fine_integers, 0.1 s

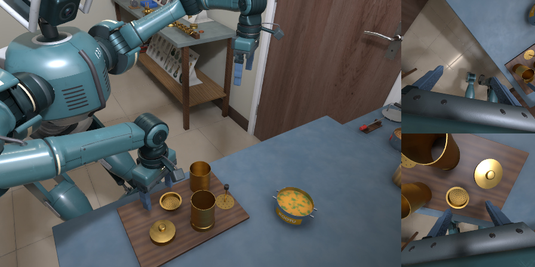R 427 -141 826, 1 0 -100, -14 -99 0, 78. L 508 268 1005, 0 0 -100, 0 -100 0, 110. Base. Camera 710 -527 1397, -31 72 -62, 91 41 2
42656,-14103,82554,-31327,2149,-86,7800,50821,26768,100541,31411,0,3,11000,0,0,0

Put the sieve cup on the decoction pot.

42904,-13929,82493,-31332,2143,-87,7800,50819,26767,100537,31412,0,3,11000,-6,0,0
